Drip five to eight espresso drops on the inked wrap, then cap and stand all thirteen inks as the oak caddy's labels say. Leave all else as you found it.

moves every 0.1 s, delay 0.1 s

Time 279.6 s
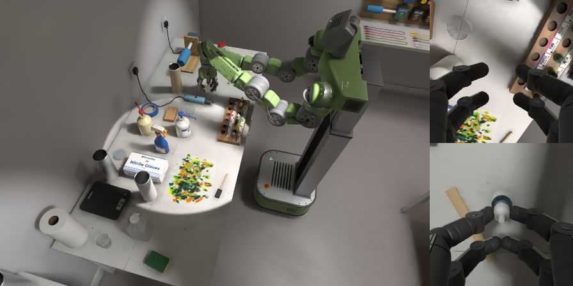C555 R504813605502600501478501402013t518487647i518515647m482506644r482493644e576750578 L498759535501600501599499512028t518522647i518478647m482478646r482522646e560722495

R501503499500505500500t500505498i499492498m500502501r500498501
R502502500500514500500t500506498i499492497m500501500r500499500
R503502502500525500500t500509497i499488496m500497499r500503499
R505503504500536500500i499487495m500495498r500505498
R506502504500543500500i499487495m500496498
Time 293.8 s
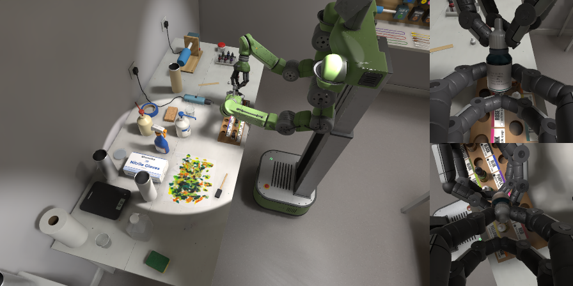C555 R545777558487587453419518556010t517489646i518515646m482504642r482494643e620750562 L541787547523547585597500474019t519515645i518480648m482495641r482505641e598752465

Ri498456470 Li500499500m500499500r500501500
Ri498456470 Lt500502500i500500499m500499499r500501499
Ri498456470 Lt500502500i500500499m500499499r500501499
Ri498456470 Lt500504500i500498499m500497500r500503500
Ri498456470 Lt500510501i500493498m500486503r500514503
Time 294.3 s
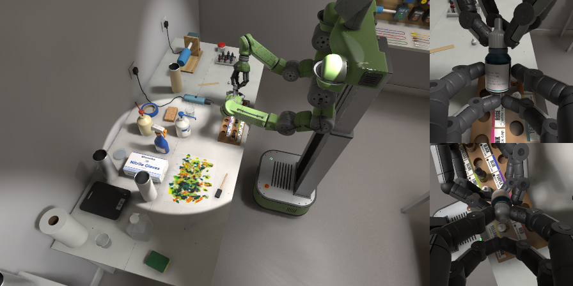C555 R545777558487587453419518556010t519489646i518515646m482504642r482494643e620751562 L541787547522547585597500474024t519517645i518477648m482493641r482508641e598752465

Ri498456470 Lm500483504r500516504
Ri498456470 Li500496499m500485504r500515504
Ri498456470 Li500499500m500490503r500509503
Ri498456470 Lt500501501i500501500r500505502
Ri498456470 Lm500497501r500503501
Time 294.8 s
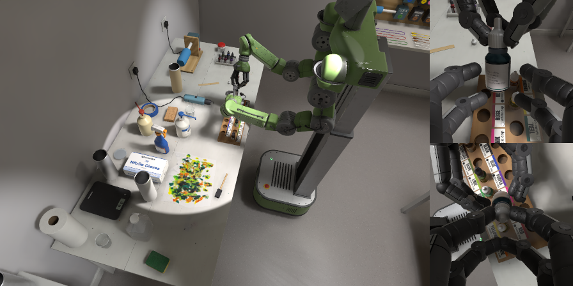C555 R545777558487587453419518556010t519489646i518515646m482504642r482494643e620751562 L541787547522547586597500475040t519527646i518471647m482475646r482525646e599752465

R501498500500498501500t500530482i498456470 L500498498i500501500
R502496501501496501500i498456470 L499496495
R502498500505489504500i498456470 L498494489r500501500
R502501497510480508500i498456470 L497492483
R501506493514470511500i498456470 L495491475
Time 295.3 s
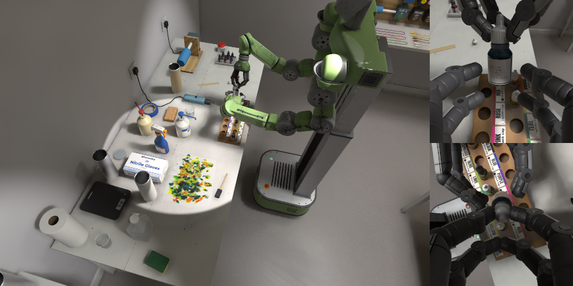C555 R545776559488588454415514550010t519489646i518515646m482504642r482494643e620749562 L540786545522547586597500475040t519527647i518472647m482473647r482527647e599752465

R500510490516462512500i498456470 L494491469
R499513486517456511500i498456470 L491494461
R499514485517454509500i498456470 L489497455
R500515484517453507500i498456470 L490499456
R500514483516453505500i498456470 L491500461
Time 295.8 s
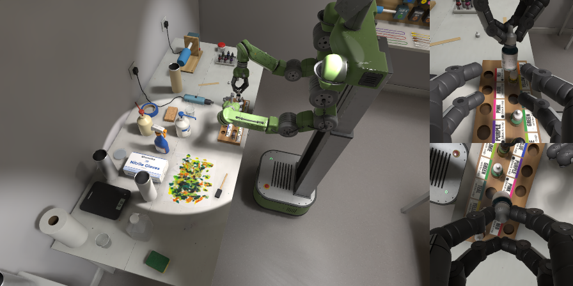C555 R545782554495597475402491484010t519489646i518515646m482504642r482494643e620746557 L536782528522547586597501475040t519527647i518472647m482473647r482528647e598750461

R500513482514456503500i498456470e498491489 L494500471e494498496
R501513483511460500500i498456470 L497499483e494500497
R502510487508469499500i498456470 L499499492
R502506492505481500500i498456470
R501502497503491500500i498456470
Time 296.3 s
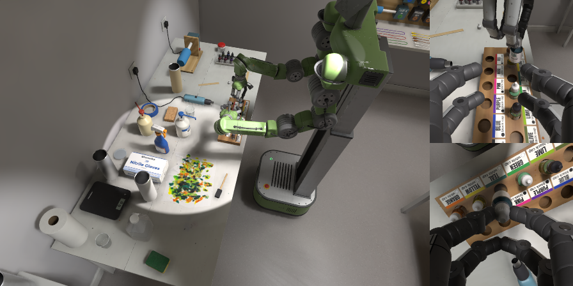C555 R545789546502600497440499420010t519489646i518515646m482504642r482494643e619742551 L533782514522546586597500475040t519527647i518472647m482473647r482528647e596749458

R501500499501497500500i498456470
Ri498456470
Ri498456470
Ri498456470
Ri498456470
Ri498456470
Ri498456470 L501499502
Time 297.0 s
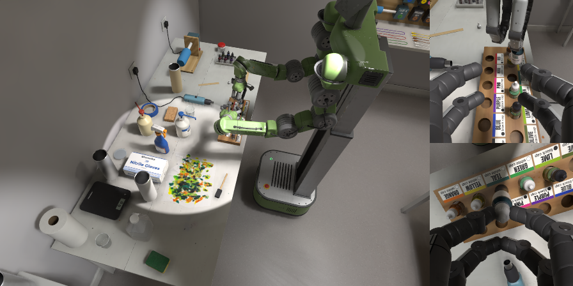C555 R545790545502600499446501416010t519489646i518515646m482504642r482494643e619742551 L532782514522547586597500475040t519527647i518472647m482473647r482528647e596749458

Ri498456469
Ri498456469
Ri498456469
Ri498456469
R501501500i498456469
R501505501i498456469
R501511501500500501500i498456469
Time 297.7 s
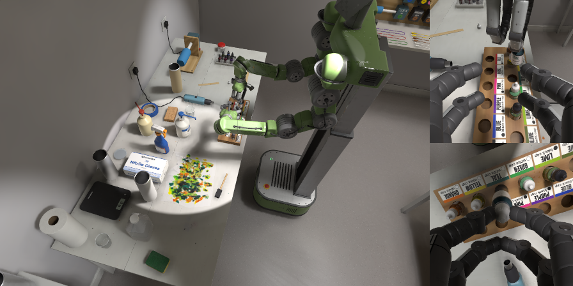C555 R545790545503600499446501416010t519489646i518515646m482504642r482494643e619742551 L532782515522547586597500475040t519527647i518472647m482473647r482528647e596749458

R501520501500500502500i498456469
R501527501500500503500i498456469
R500530502i498456469
R500530502499500502500i498456469
R501526501i498456469
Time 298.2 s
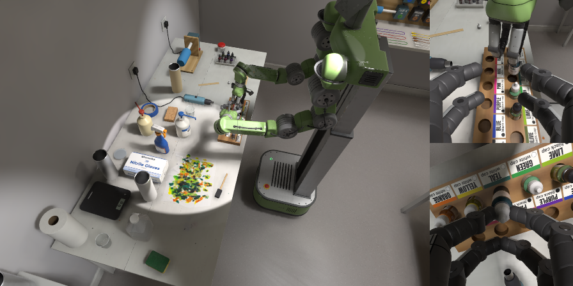C555 R545801546500600499446499416010t519489646i518515646m482504642r482494643e621748551 L533782515522547586597500475040t519527647i518472647m482473647r482528647e596749458

R501520500i498456469
R501514500i498456469
R501509500i498456469
R501504500i498456469
R502502500i498456469
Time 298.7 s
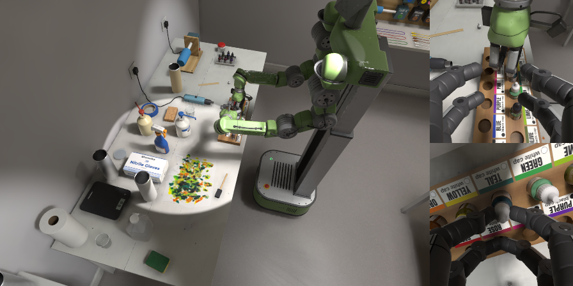C555 R544812546499600498446498416010t519489646i518515646m482504642r482494643e622752551 L532782515522547586597500475040t519527647i518472647m482473647r482528647e596749458

Ri498456469
Ri498456469
Ri498456469
Ri498456469
Rt500521490i499468483m500478487r500522487
Rt500505498i500492497m500494497r500506497
Rt500499500i500501500m500501500r500499500
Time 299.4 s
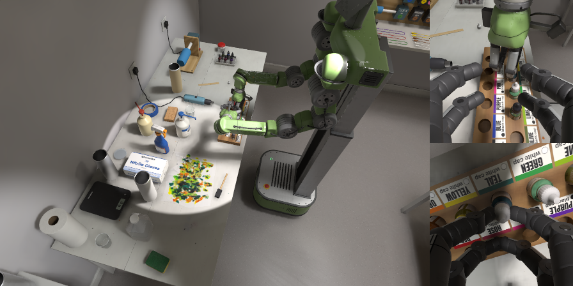C555 R544812546499600498446498416010t519488646i518515646m482504643r482494643e622752551 L533782515522547586597500475040t519527647i518472647m482473647r482528647e596749458

Rt500499500i500501500m500501500r500499500
Rt500498500i500501500m500501500r500499500
Rt500498500i500501500m500502500r500499500
Rt500493500i500506500m500509501r500493501
Rt500493500i500508500m500512502r500490502
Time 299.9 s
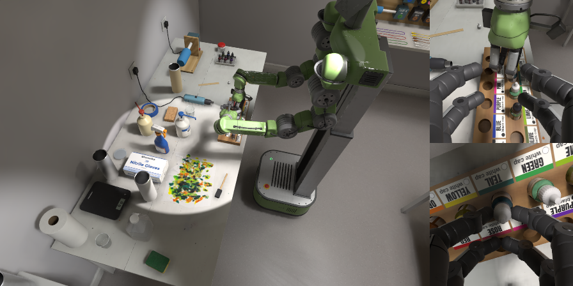C555 R545812546499600498446498416017t519485646i518518647m482507643r482491643e622752551 L532782515522547586597500475040t519527647i518472647m482473647r482528647e596749458

Ri500505500m500512502r500489502
Ri500501500m500508502r500492502
R501498500i500498500
R501494500m500503501
R501488500i500499500
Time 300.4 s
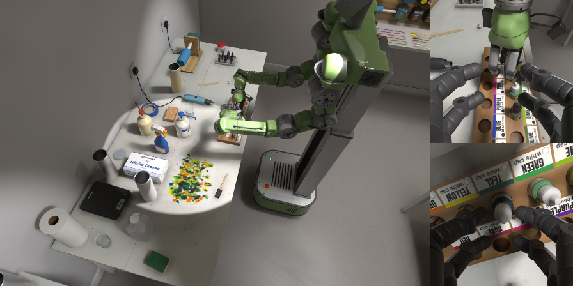C555 R545812546499600498446498416028t519478646i518523647m482520646r482479646e623752551 L533782515522547586597500475040t519527647i518472647m482473647r482528647e596749458

R500480501r500499500
R499475505
R498476514500501500500
R497483527501502500500
R495494541501502500500
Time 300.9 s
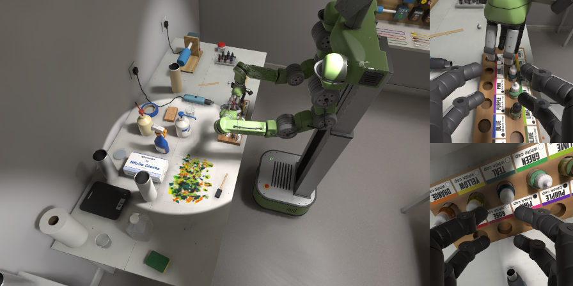C555 R544801550498600498445498416028t519478646i518522647m482522646r482478646e622749552 L533782515522547586597500475040t519527647i518472647m482473647r482528647e596749458

R492504551500502499500
R491509556500503499500
R491510558501503500500
R491510558501503500500e483495519 Le499501500
R492510558501503500500
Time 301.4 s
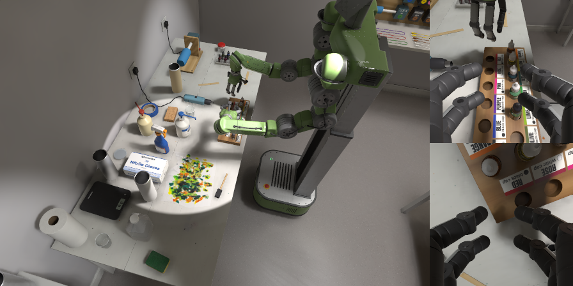C555 R539804578499600498442498419028t519478646i518522647m482522646r482478646e615748559 L532782515522547586597500475040t519527647i518472647m482473647r482528647e596749458

R492510557502503500500
R491510558502503500500
R490510558
R491510556501502501500
R492509551501503501500
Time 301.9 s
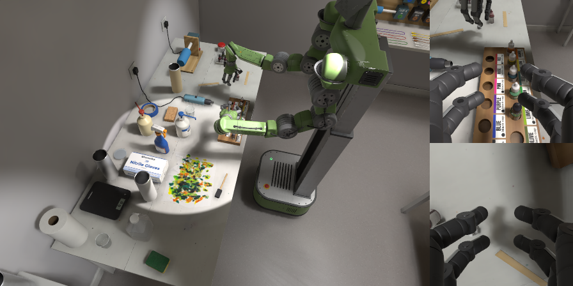C555 R534810608500600499438500421028t519478646i518522647m482522646r482478646e604744572 L532782515522547586597500475040t519527647i518472647m482473647r482528647e596749458

R494507542
R496504528
R498502515501501500500
hold
R500499500
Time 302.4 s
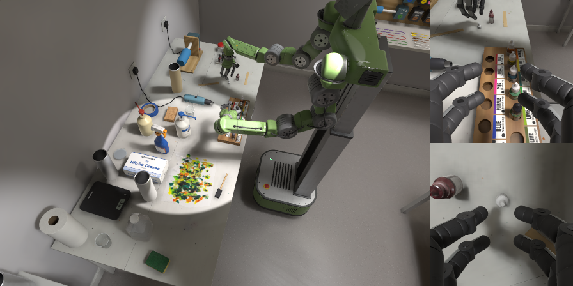C555 R532813625501600500436500423028t519478646i518522647m482522646r482478646e596740583 L533782515522547586597500475040t519527647i518472647m482473647r482528647e596749458

R500499499501500501500
hold
R501499499
hold
R501500499500499500500
R500505498500496500500
